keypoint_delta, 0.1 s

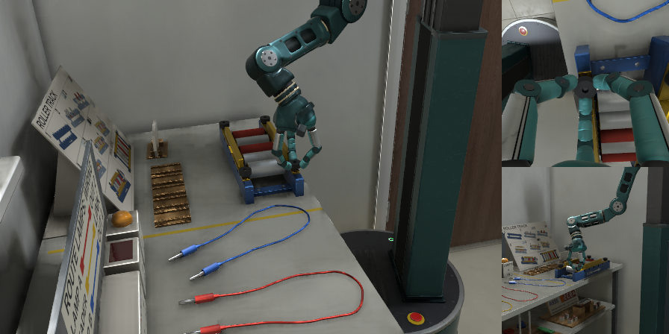R 78 530 1033, 0 100 1, -91 0 42, 23, tips 0 -20 151, 17 10 151, -17 10 151. Base. Camera 603, -2 46 89, 100 5 0

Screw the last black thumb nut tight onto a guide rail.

R500500501474500493519500502t500514493i482488489m518489490 B500500500
